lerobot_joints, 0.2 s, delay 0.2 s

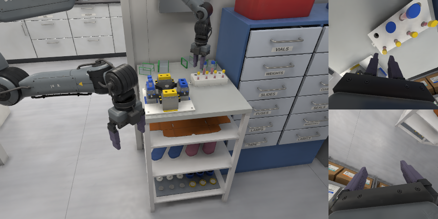R joints 20 -7 -42 82 36 -104 6, 463 14 176, 0 0 -100, 0 100 0, 94. L joints 22 84 -63 70 -50 9 -6, 269 686 128, -1 -2 -100, 99 12 -1, 30. Torso joints 653. Base. Camera 915 -310 679, -54 60 -59, 74 67 -1
{"right_j1.pos": 20.2, "right_j2.pos": -7.0, "right_j3.pos": -41.6, "right_j4.pos": 81.6, "right_j5.pos": 36.2, "right_j6.pos": -103.9, "right_j7.pos": 6.0, "right_grip.pos": 100, "left_j1.pos": 22.1, "left_j2.pos": 84.1, "left_j3.pos": -63.2, "left_j4.pos": 70.4, "left_j5.pos": -49.9, "left_j6.pos": 8.6, "left_j7.pos": -5.9, "left_grip.pos": 31, "t1.pos": 653.4, "forward.pos": 0.0, "left.pos": 0.0, "turn_left.pos": 0.0}

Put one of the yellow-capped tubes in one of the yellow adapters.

{"right_j1.pos": 20.2, "right_j2.pos": -7.1, "right_j3.pos": -41.5, "right_j4.pos": 81.6, "right_j5.pos": 36.2, "right_j6.pos": -103.9, "right_j7.pos": 6.0, "right_grip.pos": 100, "left_j1.pos": 22.2, "left_j2.pos": 81.1, "left_j3.pos": -63.8, "left_j4.pos": 66.6, "left_j5.pos": -49.0, "left_j6.pos": 7.3, "left_j7.pos": -8.3, "left_grip.pos": 31, "t1.pos": 653.5, "forward.pos": -0.1, "left.pos": -0.3, "turn_left.pos": 0.0}
